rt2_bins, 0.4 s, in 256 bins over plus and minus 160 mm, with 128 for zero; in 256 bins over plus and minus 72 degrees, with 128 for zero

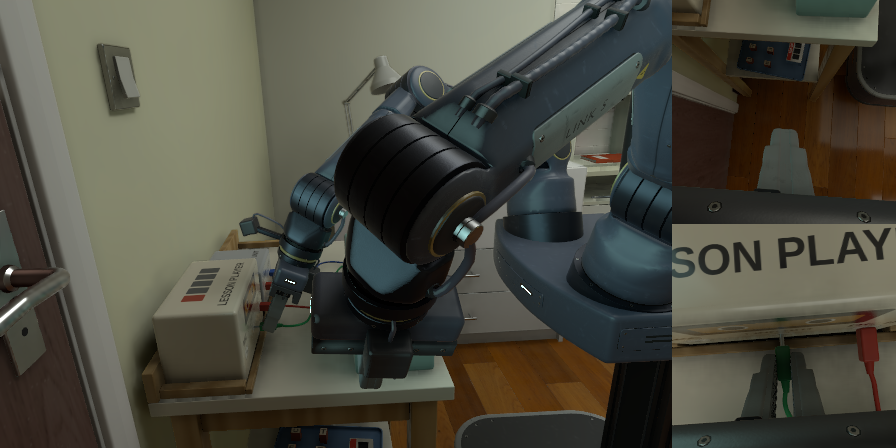R 632 128 799, 42 0 -91, 2 -100 0, 11. L 489 426 913, 9 -43 -90, -100 -1 -9, 0. Base. Camera 513 771 1176, 0 -95 -31, -100 1 -5

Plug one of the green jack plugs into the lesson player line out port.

0 143 128 128 128 128 128 255 128 128 128 128 128 128 255 128 128 128
